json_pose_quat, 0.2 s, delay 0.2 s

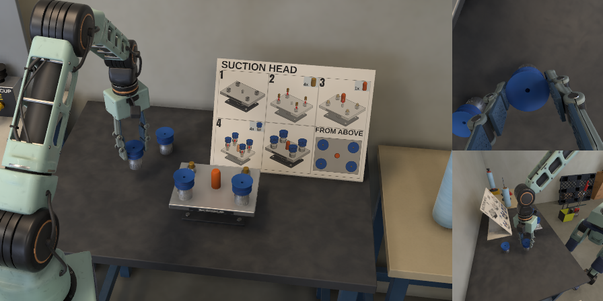R 521 -240 933, -1 -1 -100, -39 92 0, 50. Base. Camera -705 -160 1930, 74 -20 -64, -26 -97 0
{"arm": {"position": [0.521, -0.240, 0.933], "rotation": [0.005, 0.197, -0.980, 0.003], "gripper": 0.050}, "base": [0.000, 0.000, 0.000]}

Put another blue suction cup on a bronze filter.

{"arm": {"position": [0.483, -0.294, 0.971], "rotation": [0.005, 0.576, -0.817, 0.000], "gripper": 0.040}}
